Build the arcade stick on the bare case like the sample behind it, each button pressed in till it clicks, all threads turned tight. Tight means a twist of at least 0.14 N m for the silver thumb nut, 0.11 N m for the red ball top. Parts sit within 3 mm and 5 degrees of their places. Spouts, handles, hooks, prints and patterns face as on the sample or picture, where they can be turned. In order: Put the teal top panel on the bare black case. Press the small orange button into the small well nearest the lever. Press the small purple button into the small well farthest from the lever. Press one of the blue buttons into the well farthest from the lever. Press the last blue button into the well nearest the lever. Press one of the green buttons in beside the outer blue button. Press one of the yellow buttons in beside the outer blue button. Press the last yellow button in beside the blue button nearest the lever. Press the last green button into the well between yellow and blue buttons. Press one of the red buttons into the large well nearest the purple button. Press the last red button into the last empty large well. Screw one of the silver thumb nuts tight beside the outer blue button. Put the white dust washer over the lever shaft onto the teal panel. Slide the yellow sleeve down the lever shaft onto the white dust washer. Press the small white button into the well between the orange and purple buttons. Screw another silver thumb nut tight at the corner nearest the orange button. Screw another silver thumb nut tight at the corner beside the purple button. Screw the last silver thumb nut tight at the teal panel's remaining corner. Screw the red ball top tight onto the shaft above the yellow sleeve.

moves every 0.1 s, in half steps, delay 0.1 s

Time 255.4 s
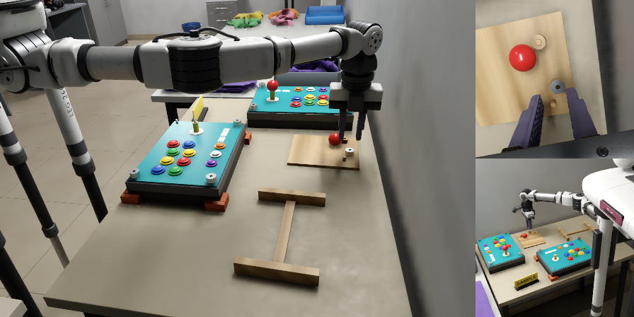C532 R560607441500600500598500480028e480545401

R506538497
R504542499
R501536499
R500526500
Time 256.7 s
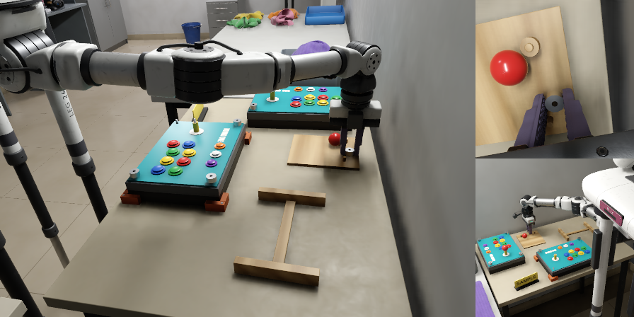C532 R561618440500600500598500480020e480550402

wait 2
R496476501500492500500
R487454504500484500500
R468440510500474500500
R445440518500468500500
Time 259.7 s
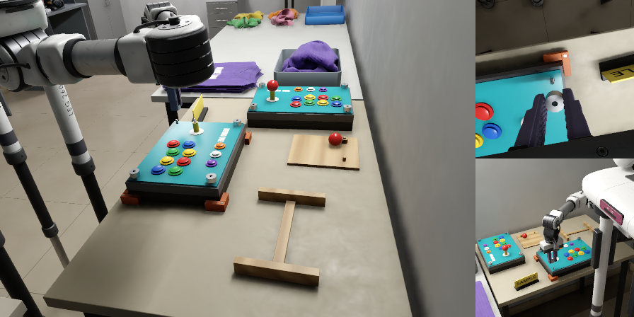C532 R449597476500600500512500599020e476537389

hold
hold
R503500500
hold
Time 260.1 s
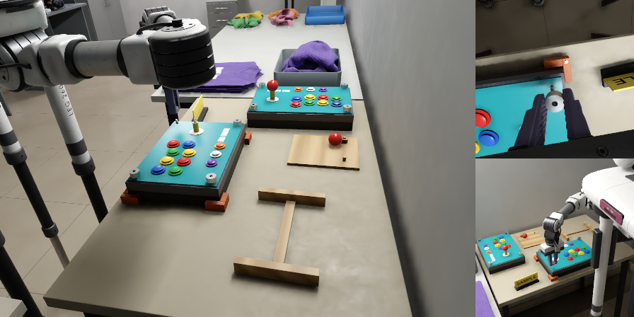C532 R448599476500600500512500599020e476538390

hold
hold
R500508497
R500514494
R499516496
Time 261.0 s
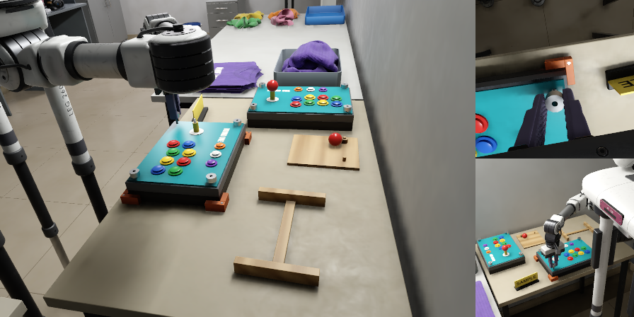C532 R448603475500600500512500599020e476540389

R500510500
hold
hold
hold
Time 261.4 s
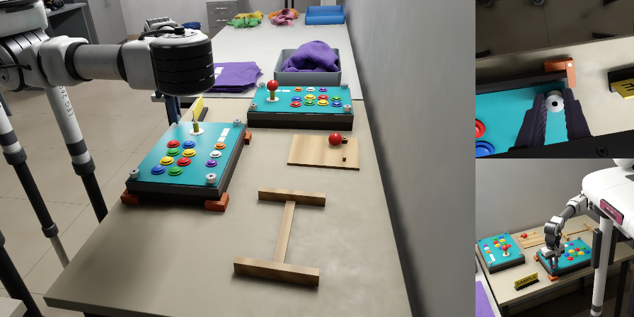C532 R448604475500600500512500599020e476541389

R500504500
R500510500500506500500
R500508500500544500500
R501504499500584500500
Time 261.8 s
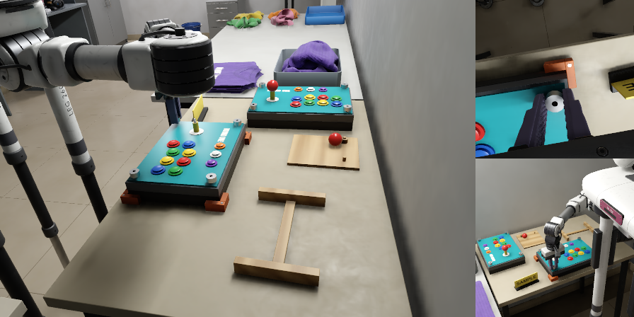C532 R448605475500600500518500598020e476541389

R501504499501602499500e500514497
R501504499501606499500
R501504499501606499500
R501504499501606499500
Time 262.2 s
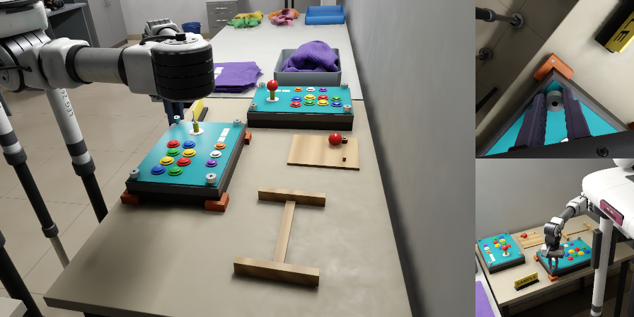C532 R448605475500600500580500560020e476543389

R501504499500608500500
R501504499500608500500
R499504499500606497500e501510499
R499504499500606497500
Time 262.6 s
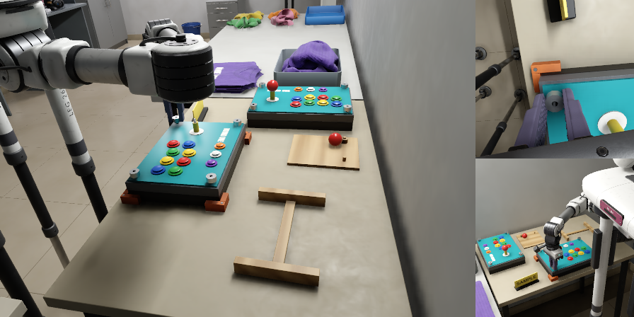C532 R448605475500600500599500485020e476544389

R499504499500606500500
R499504499500606500500e500512497
R499504499500608500500
R499504499500608500500
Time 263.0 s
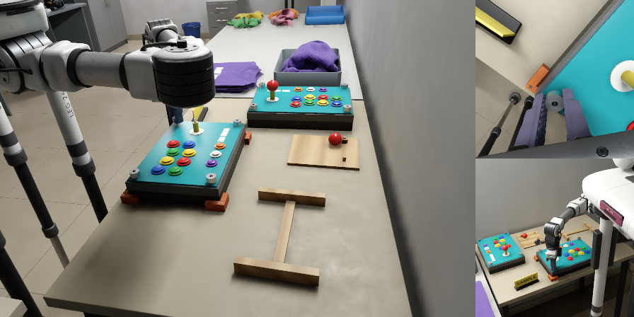C532 R448605475500600500559500420020e476546389

R499504499500606500500
R499504499500606500500e499514501
R499504499500606500500
R499504499500606500500
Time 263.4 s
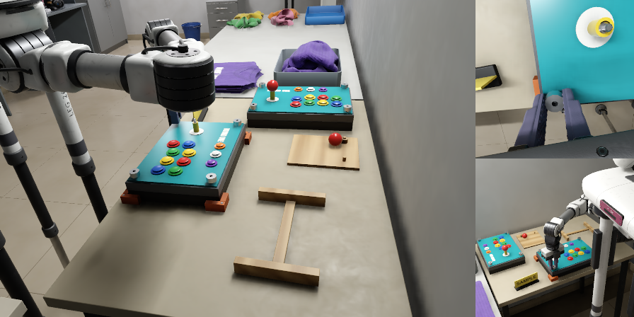C532 R448605475500600500484500401020e476547389

R499504499500608500500
R499504499500600500500
R499504499500562500500e499512499
R499504499500524500500
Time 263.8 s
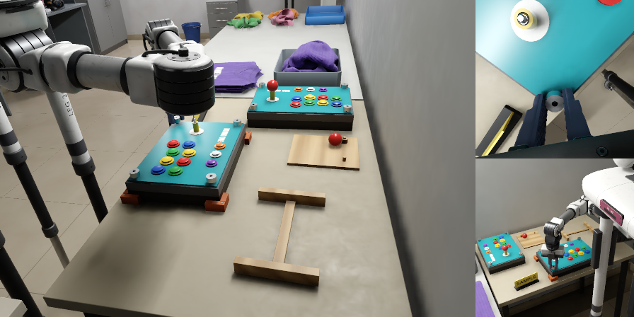C532 R448605475500600500423500437020e476549389

hold
hold
R500500500
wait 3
R500500500500500500510
R500500500500500500509
hold
hold
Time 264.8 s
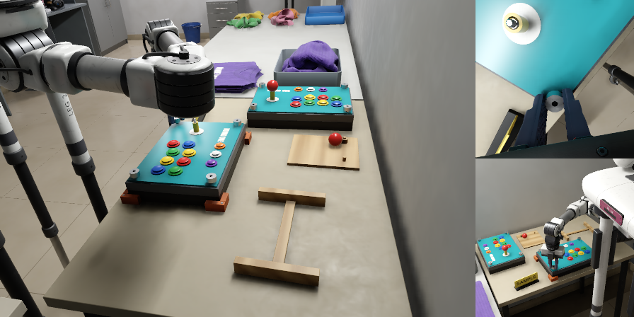C532 R448605475500600500420500441020e476550389

hold
hold
R500500500500498500500
R500502500500462500500
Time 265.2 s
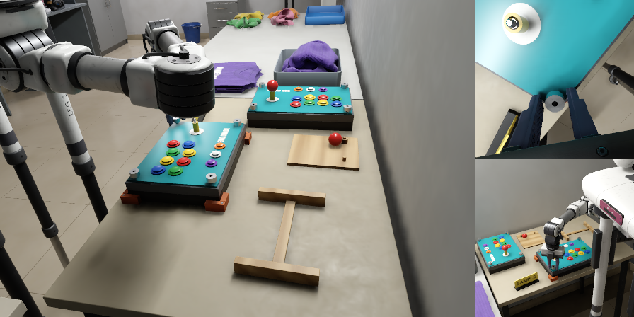C532 R448605475500600500420500440029e476550389

R500504500500418500500
R500504500499396501500
R500502500499390501500e501494499
R500500500499388501500
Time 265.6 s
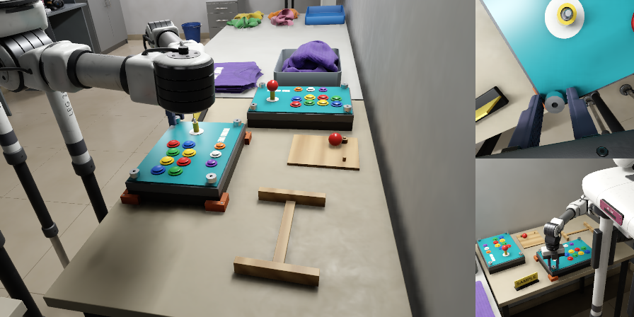C532 R448606475500600500468500405029e476548389

R500500500500390500500
R500500500500390500500
R500500500499390501500e501494499
R499500501499388501500
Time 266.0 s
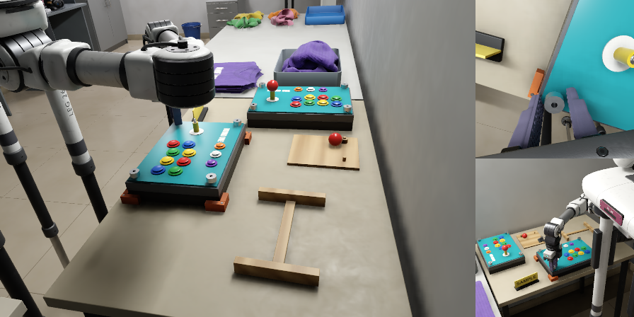C532 R448606475500600500548500412029e476546389

R500500500500388500500
R500500500500390500500
R500500500499390501500
R500500500499390501500e500498497
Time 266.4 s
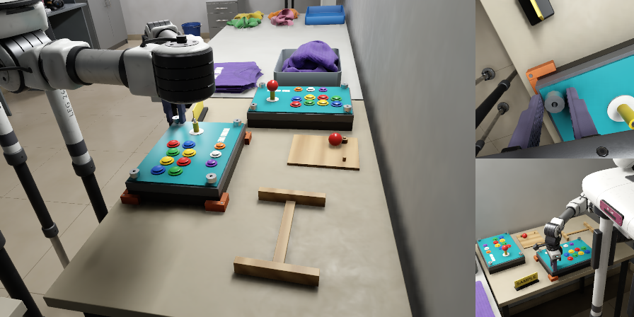C532 R448606475501600500597499477029e476544389

R500500500500390503500
R500500500500388503500
R500500500500388500500
R500500500500390500500
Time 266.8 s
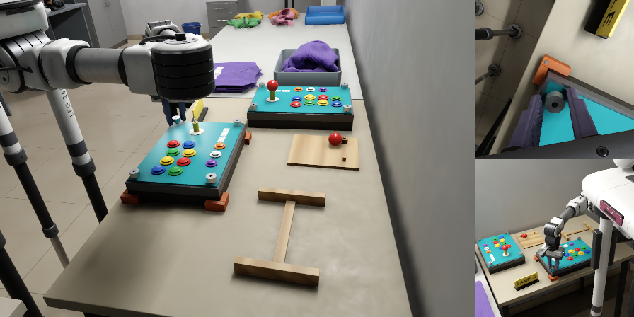C532 R448606475500600500582500557029e476543389

R500500500499390501500
R500500500499390501500e501502501
R500500500499390501500
R500500500500390500500
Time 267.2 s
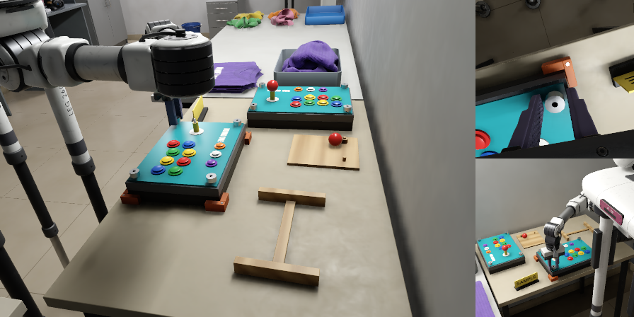C532 R448606475500600500514500599029e476542389

R500500500500388500500
R500500500499388501500e500498503
R500500500499390501500
R500500500499390501500
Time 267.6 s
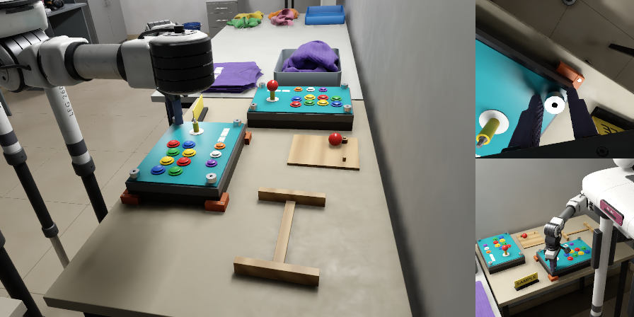C532 R448606475500600500436500577029e476540389

R500498500500390500500
R500500500499388501500
R500500500499392501500
R500502500500426500500
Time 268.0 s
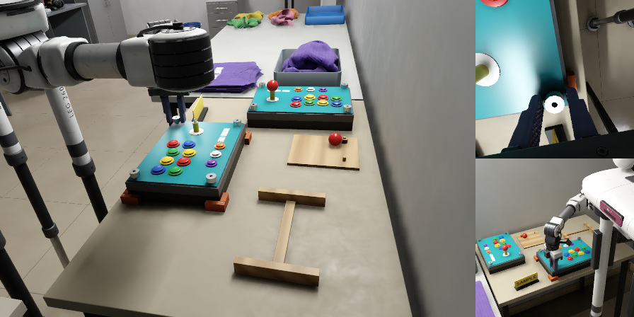C532 R448606475500600500400500505029e476539389

R500500500500470500500
hold
R500500500500500500471
hold
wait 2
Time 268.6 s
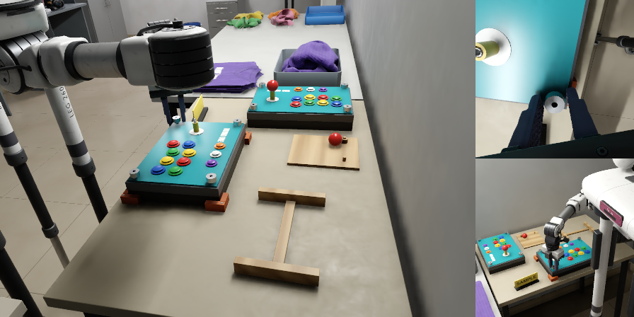C532 R448606475500600500402500482029e476539389

hold
hold
R500500500500504500500
R500500500500538500500
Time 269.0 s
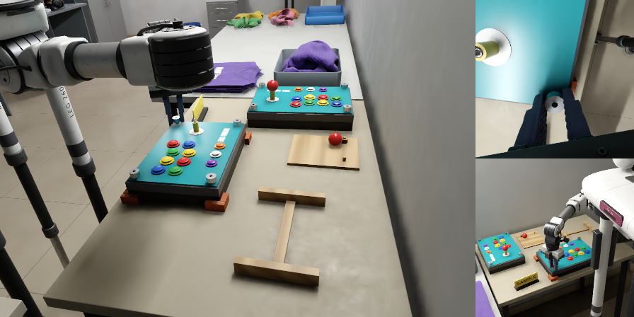C532 R448606475500600500402500482020e476539389

R500500500500582500500e500508503
R500500500501604499500
R500500500501610499500
R500500500501612499500e500506497
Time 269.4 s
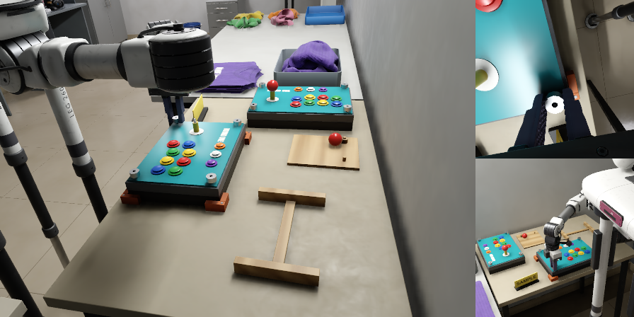C532 R448606475500600500405500532020e476540389

R500500500501612499500
R500500500500610497500
R500500500499610499500
R500500500500612500500
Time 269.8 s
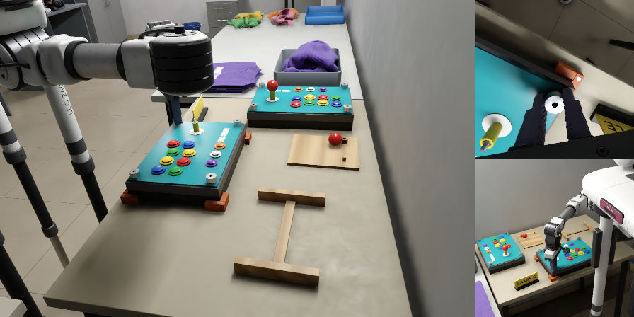C532 R448606475500600500460500592020e476541389

R500500500501612499500e500512500
R500500500501610499500
R500500500501610499500
R500502500500612500500
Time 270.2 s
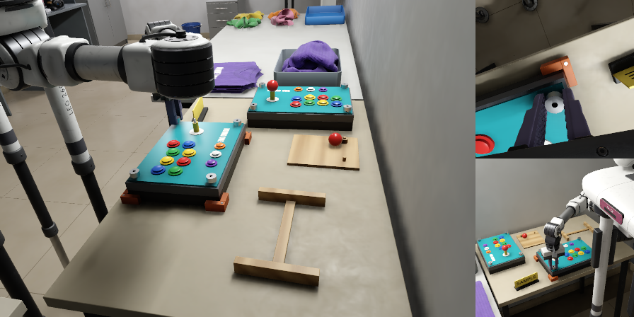C532 R448606475500600500541500591020e476542389

R500502500501612499500
R500502500501612499500
R500502500501612499500
R500502500501610499500
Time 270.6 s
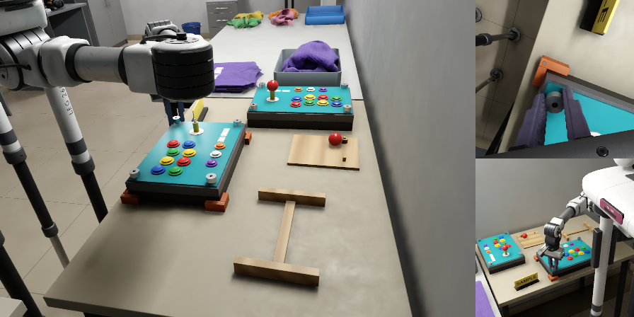C532 R448606475500600500595500531020e476543389

R499502499501610499500e499516499
R499502499501612499500
R499502499500612500500
R500502500500610500500
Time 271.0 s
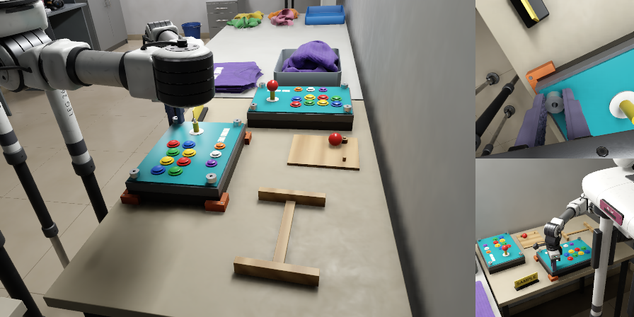C532 R448606475500600500587500450020e476546389

R500502500499610499500
R500502500499612499500
R500502500501612499500e499512499
R500502500500610497500
